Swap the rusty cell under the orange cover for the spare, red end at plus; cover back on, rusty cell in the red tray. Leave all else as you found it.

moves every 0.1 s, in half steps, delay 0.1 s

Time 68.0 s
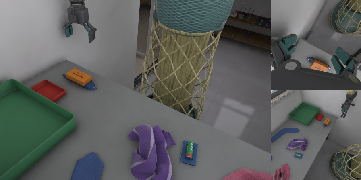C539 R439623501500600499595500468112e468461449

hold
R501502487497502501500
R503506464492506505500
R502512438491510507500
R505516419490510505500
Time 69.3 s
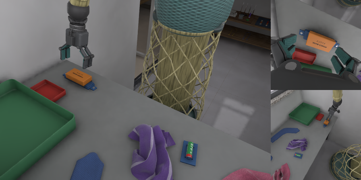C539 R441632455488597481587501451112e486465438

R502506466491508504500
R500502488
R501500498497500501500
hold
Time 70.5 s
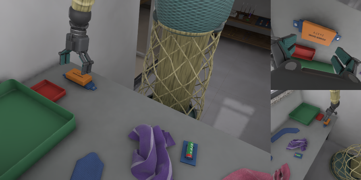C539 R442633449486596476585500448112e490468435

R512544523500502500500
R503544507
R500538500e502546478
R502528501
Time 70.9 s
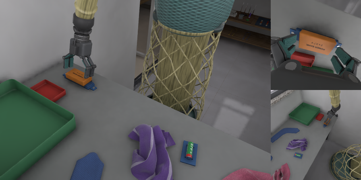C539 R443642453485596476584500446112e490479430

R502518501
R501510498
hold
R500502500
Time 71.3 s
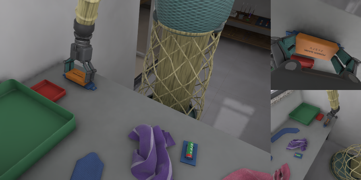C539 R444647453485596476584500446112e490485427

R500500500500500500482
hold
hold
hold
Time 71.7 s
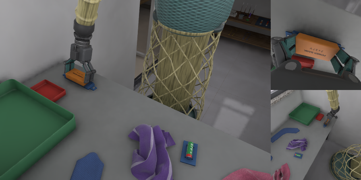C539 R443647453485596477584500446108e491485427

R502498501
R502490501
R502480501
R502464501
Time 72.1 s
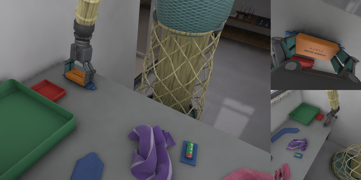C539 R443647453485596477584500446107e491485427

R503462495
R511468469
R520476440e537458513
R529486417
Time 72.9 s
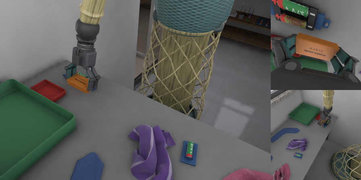C539 R452638431485596477584500446107e500470432

R515554460
R507546481e518552471
R503530495e517538480
R501516503e509522489
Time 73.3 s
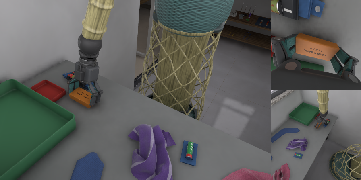C539 R455649420486596477584500446107e502480427

R499508502e503510495
R500504500e501504498
hold
hold
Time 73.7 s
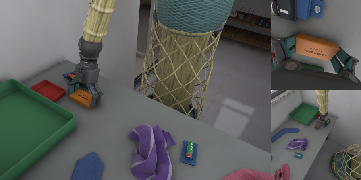C539 R455651420486596476584499446107e503483426

hold
hold
hold
R500502500500500500510
hold
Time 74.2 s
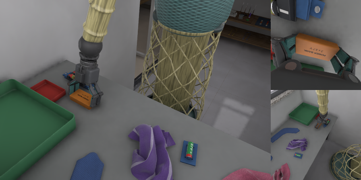C539 R455651420486596476584499446108e504483426

hold
hold
R502490501
R502480501
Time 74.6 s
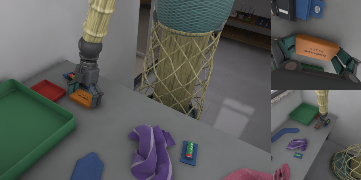C539 R455651420485596476584500446112e503483426

R500466500
R500454500
R497446510502500501476
R489440526
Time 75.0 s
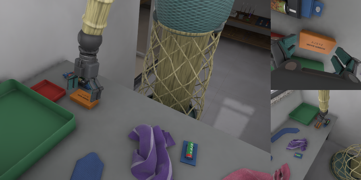C539 R455644420485596476584500446112e502475429

R478446548
R467464574
R462484587e472494509
R460496590e468510499
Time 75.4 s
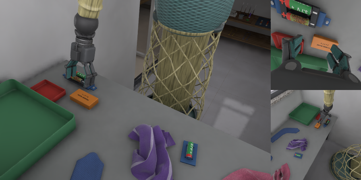C539 R450633433485596477584500446088e498465436

R465502582500500500500e467518497
R472506565e470520496
R483508544e480520495
R494510517e493518491
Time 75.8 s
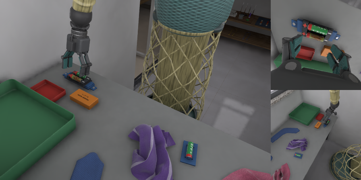C539 R442634449485596476584500446088e491468435

R499510502e500514493
Re500508496
hold
hold
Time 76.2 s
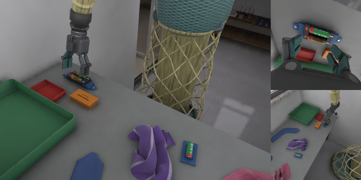C539 R442635450485596477584500446088e489471434

hold
R494510487500500500490
R487522478
R489526484
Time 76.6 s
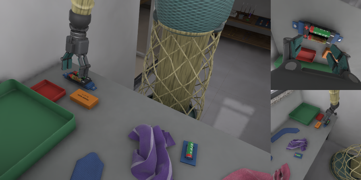C539 R441637448485596477584500446079e489471434

R496522495
R503514499
R503506499
hold
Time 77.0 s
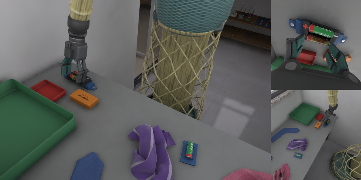C539 R440641447485596477584500446078e487476432

hold
R500500500500500500474
hold
hold
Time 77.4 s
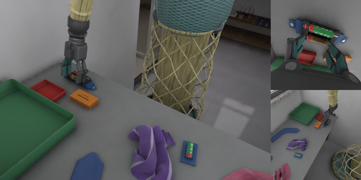C539 R440641447485596477584500446069e487476432

hold
R500498500
R500492500
R500484500
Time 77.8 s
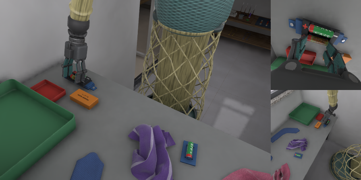C539 R440641447485596477584500446063e487476432

R502472501
R498466499e502464520
R480466486e488460528
R461472472
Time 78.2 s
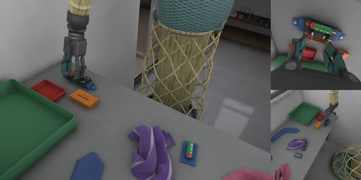C539 R439635447485596477584500446063e488470435

R444484462
R433494453
R430500449
R433502453e424498541
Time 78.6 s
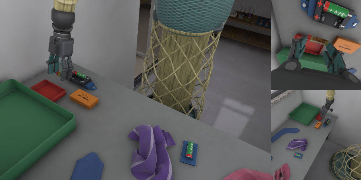C539 R426632437485596477584500446063e475464443

R444508462
R459514471
R479520485
R496520495
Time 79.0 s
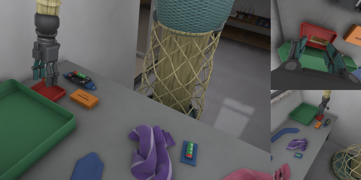C539 R416634430485596477584500446063e460464451

R503512499
hold
hold
hold
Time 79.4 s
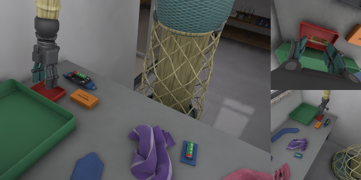C539 R415637429485596477584500446063e460468449

R500514500
R501528498
R501532498
R501526498
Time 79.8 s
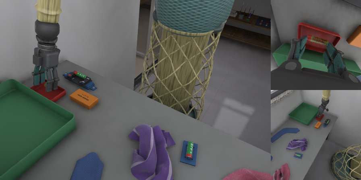C539 R415641429485596477584500446063e460471446

R502516501
R502508501500500500510
R500504500
hold
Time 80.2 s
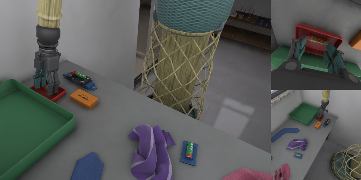C539 R415645429485596477584500446069e461475443

hold
R502498501
R502488501
R501474498
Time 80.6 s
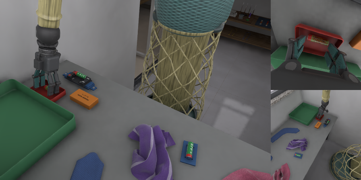C539 R415645429485596477584500446073e460475443

R500464500e502466520
R504454500500500500507e498456531
R521442492499508495500e472436562
R540434480499518490500e449424593
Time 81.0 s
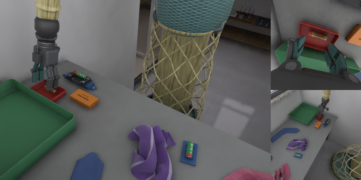C539 R416636429486596477584499446077e460468448

R561442469500522488500e456438585
R580456460499522486500e476458560
R592468452499522486500e492472533
R595476450501522487500e503482514
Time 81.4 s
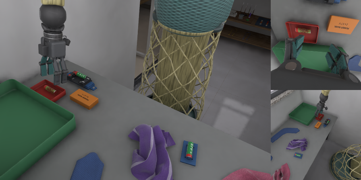C539 R430625421491597478573491433080e454455463

R594482452501522487500e509490501
R593488453501522487500e513496494
R594490452501522487500e519500488
R597492451501522487500e521502485
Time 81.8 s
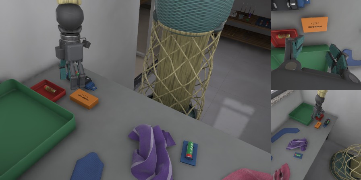C539 R451621411497598480560486421080e458452463

R596494453501522487500e521504480
R593496453501522487500e523506477
R594496452501522487500
R594498452503522488500
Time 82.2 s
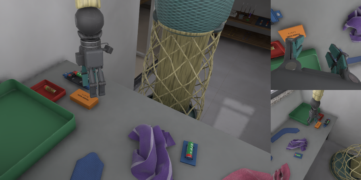C539 R472620401503598482544482412080e464452458

R596498453503520488500
R596500453503520488500
R594500452504522486500
R594502452504522486500
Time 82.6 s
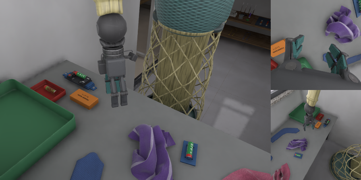C539 R493619391508598483527482405080e473454451

R594502452503522488500e530520469
R596502453504522489500
R593504453504522489500
R594504452504522489500
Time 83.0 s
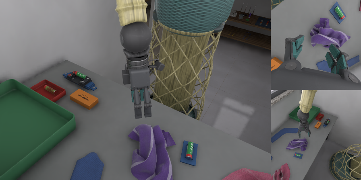C539 R514620380515598485508484402080e481459444

R593506453506522487500
R594508452506522487500
R593512453506522490500e537536469
R593514453506520490500e540538468
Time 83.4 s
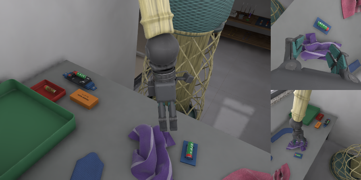C539 R535622370521597487490489401080e492465437

R593518453507520488500e543542467
R588524455507522488500e543546467
R570534465506522490500e530552469
R548540475506520490500e515550474
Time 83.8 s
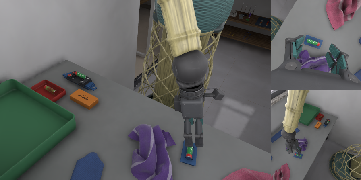C539 R555626360526596490474497404080e502474430

R523536488502512492500e506536483
R507526497499504497500e499522490
R499512502
R499504502
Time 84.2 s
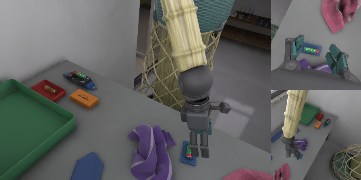C539 R560633358529595490467500406080e504483425

hold
hold
R493530512500496500500
R488556521500492500500
R491552515
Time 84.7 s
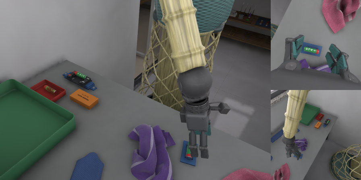C539 R559636359529595490468500405080e504485425

R495530504
R499514502
R502508501
R500504500
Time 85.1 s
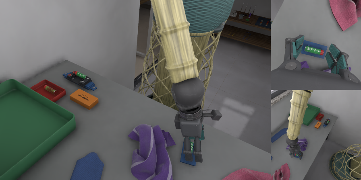C539 R558644361530595491470500405080e502490423

hold
R500498500500500500472
hold
hold
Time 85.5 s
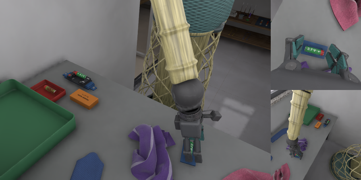C539 R558645361530595491470500405080e503491423

hold
hold
R500490500
R497474501502502501500
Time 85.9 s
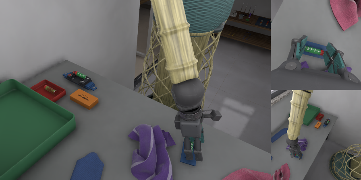C539 R558644361530595491470500405063e503491423

R489448507502514504500
R477428519506526506500
R458424535508532507500
R437436551508534507500e499416544
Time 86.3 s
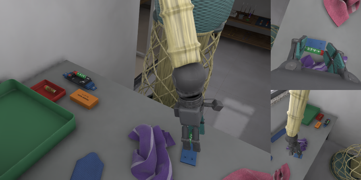C539 R554632364526596489457501410063e506479427

R421450558508534507500e488426544
R416462562507532504500e490434540
R414472565506534506500e492444537
R414480565506534506500e490452536
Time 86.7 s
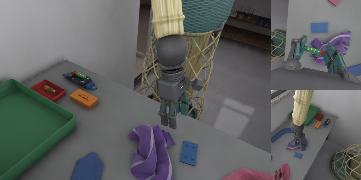C539 R537622376519597487436503423063e504462436

R413486567506534506500e490458532
R411488566506534506500e489462531
R411492566503534507500e488468528
R412496568503534507500
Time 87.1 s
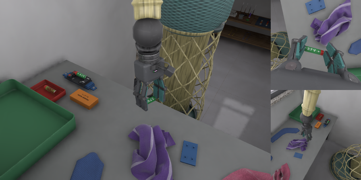C539 R517619390512598487418502443063e501453444

R413496567501534505500
R411498566501534505500
R411500566501534505500
R411500566501534505500
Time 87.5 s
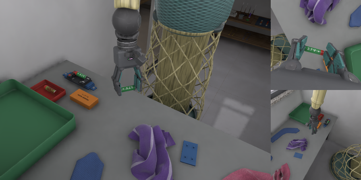C539 R498618405505599485406500466063e495447450

R413502567499534506500
R413504567499534506500
R413506567500534504500
R411508566498534503500
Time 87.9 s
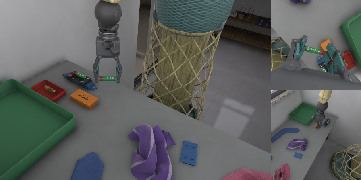C539 R478619419498599483400496492063e486445455

R412512564497534505500
R414516565497534505500e445510518
R415520563497536505500e437516520
R418526563495534504500e416524531
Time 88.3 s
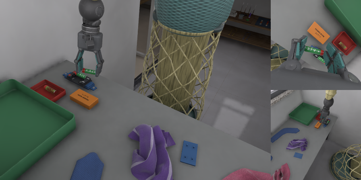C539 R461621432492598482401494515063e471446460

R421538562494534506500e404538531
R428550554494534506500e406550525
R451554536492534505500e424556510
R476548516493530503500e439554505
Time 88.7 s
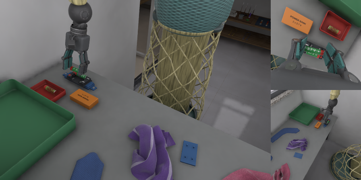C539 R442631446483597481410493543063e450454467

R494528506496518502500e464534502
R501508503e488512500
R502498501499502502500
hold
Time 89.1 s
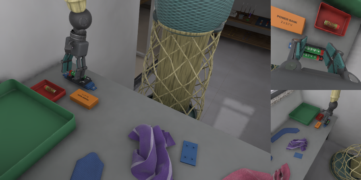C539 R440636447480596481416493553063e442461467

R501500498500500500500
hold
hold
R502506501
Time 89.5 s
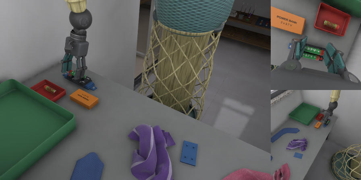C539 R440636447479596481416493554063e442461467

R502514501
R500514500
R500510500
R504504498
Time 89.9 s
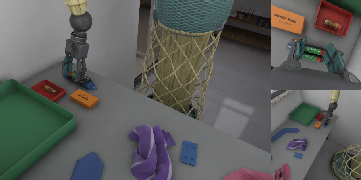C539 R439639447479596481416493554063e440464467

R507500497
R504504498498500496500
R500510500495500492500
R500516500493500491500
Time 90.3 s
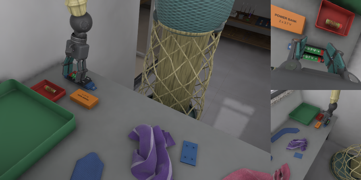C539 R440640447481596480416495554063e439465467

R500522500495500492500
R500524500
R500520500
R501514498498500499500
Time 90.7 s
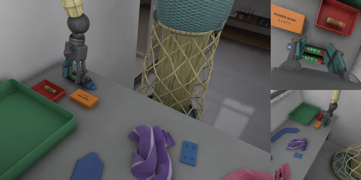C539 R440642447485596478416499554063e431468472

R501508498
hold
hold
R500502500
